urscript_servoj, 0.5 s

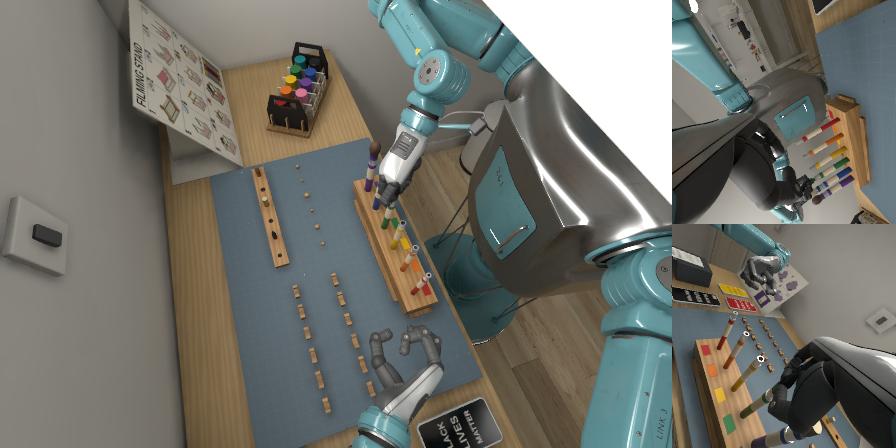R joints 118 33 -85 132 73 -67 66, 410 -1 185, -1 10 -99, 74 66 7, 2, tips 19 34 105, 19 58 107, 6 45 62. L joints 91 61 -74 81 -20 106 11, 453 242 203, 7 -95 -31, 100 7 0, 12, tips 17 -28 107, 18 -66 107, 6 -43 74. Torso joints 192. Base. Camera 560 313 717, -5 -45 -89, -99 11 0
servoj([2.0553, 0.5770, -1.4876, 2.3052, 1.2737, -1.1747, 1.1536]) # right
rq_move(249) # right
set_thumb([0.019, 0.034, 0.105]) # right
set_index([0.019, 0.058, 0.107]) # right
set_middle([0.006, 0.045, 0.062]) # right
servoj([1.5915, 1.0631, -1.2849, 1.4062, -0.3575, 1.8577, 0.1977]) # left
rq_move(224) # left
set_thumb([0.017, -0.028, 0.107]) # left
set_index([0.018, -0.066, 0.107]) # left
set_middle([0.006, -0.043, 0.074]) # left
set_torso([0.192])
set_base([0.000, 0.000, 0.0000])

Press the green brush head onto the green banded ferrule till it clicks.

servoj([2.0092, 0.5960, -1.5082, 2.3160, 1.2326, -1.1460, 1.1579]) # right
rq_move(255) # right
set_thumb([0.020, 0.042, 0.102]) # right
set_index([0.021, 0.048, 0.102]) # right
servoj([1.5922, 1.0597, -1.2851, 1.4004, -0.3580, 1.8602, 0.1976]) # left
rq_move(225) # left
set_thumb([0.017, -0.028, 0.106]) # left
set_middle([0.006, -0.043, 0.075]) # left
set_base([0.000, 0.000, 0.0002])
